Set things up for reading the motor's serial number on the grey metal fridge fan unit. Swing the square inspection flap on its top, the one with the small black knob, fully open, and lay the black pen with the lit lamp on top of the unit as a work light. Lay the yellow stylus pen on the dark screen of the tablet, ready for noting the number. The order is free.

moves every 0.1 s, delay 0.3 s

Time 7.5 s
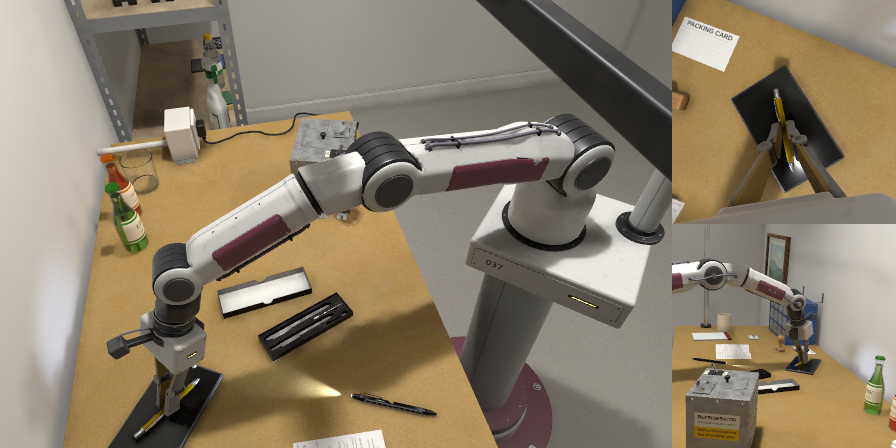C545 R422710350477594474424500565010

hold
hold
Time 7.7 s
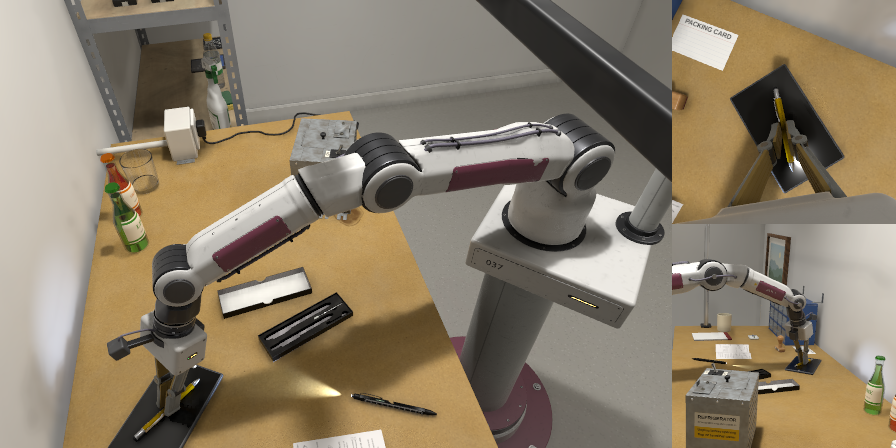C545 R422710350477594474424499565010

hold
hold
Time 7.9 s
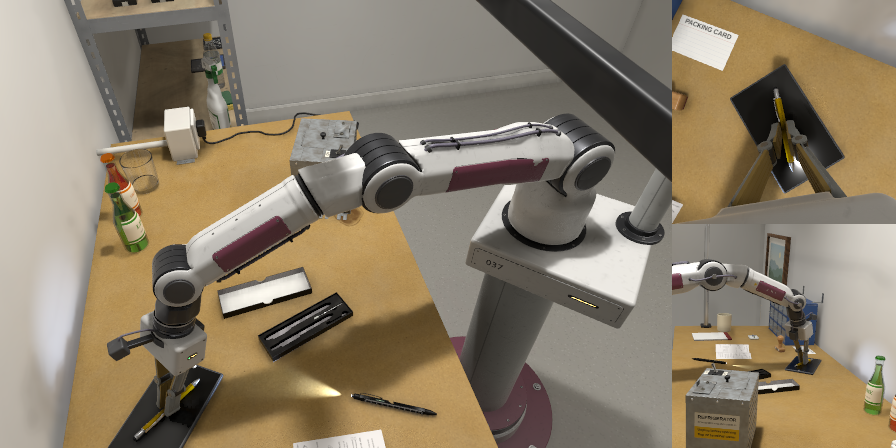C545 R422710350477594474424499565010

hold
hold
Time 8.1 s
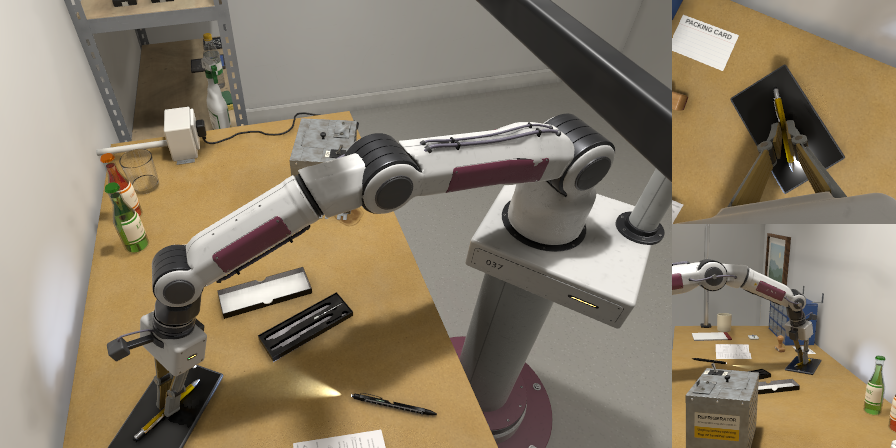C545 R422710350477594474424499565014

hold
R501488502500501500508
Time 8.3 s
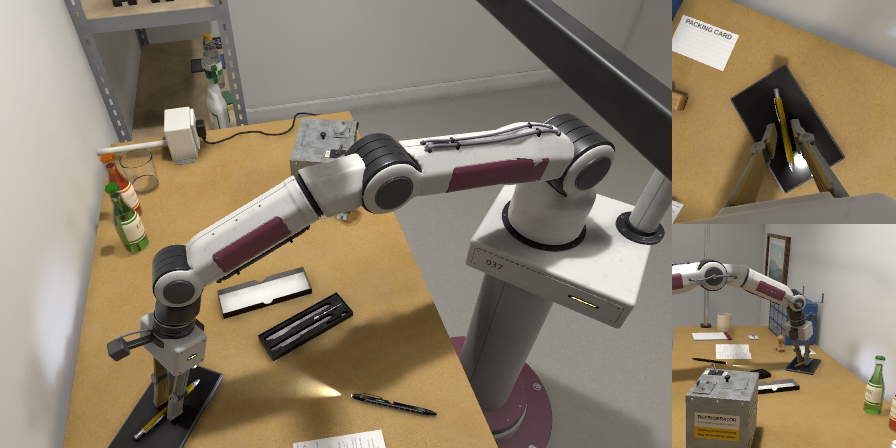C545 R422710350477594474424499565026

R502476506
R508465519500504499500
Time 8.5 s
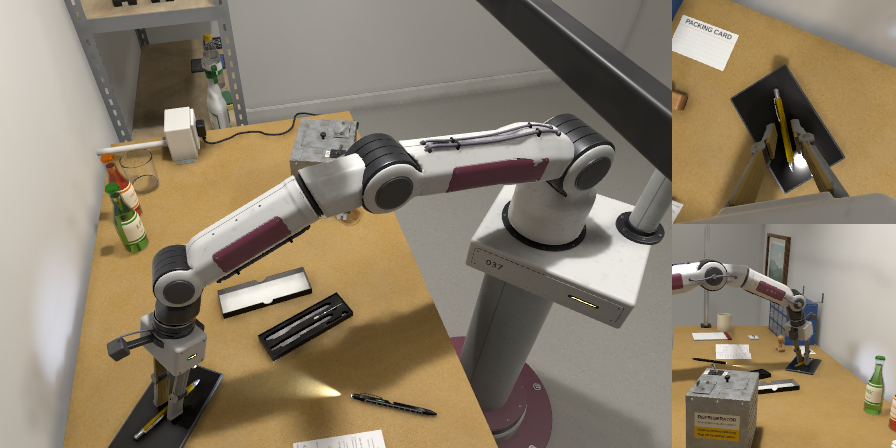C545 R422710350477594474424499565026

R515464533501507497500
R520465546501510496500
